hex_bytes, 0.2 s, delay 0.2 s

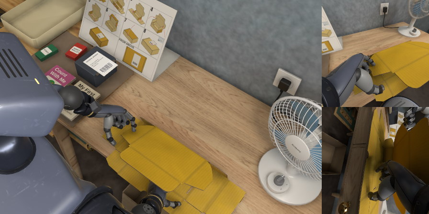R 44 1103 482, 65 73 21, -28 -3 96, 46, tips 10 6 124, 15 90 124, 6 44 75, -10 40 66, -21 39 60. L -115 1013 641, 31 84 -45, -72 -10 -69, 46, tips 15 -4 123, 16 -87 124, 6 -44 74, -10 -40 66, -21 -39 60. Base. Camera 1116, 0 80 60, 100 -1 0

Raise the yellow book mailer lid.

8008008008008008007EA8008008007FF7F47FC8008008008008008008008008007567AC6787F88177FF81B8008008007FD7E77FA800800800800800800800800800800800800
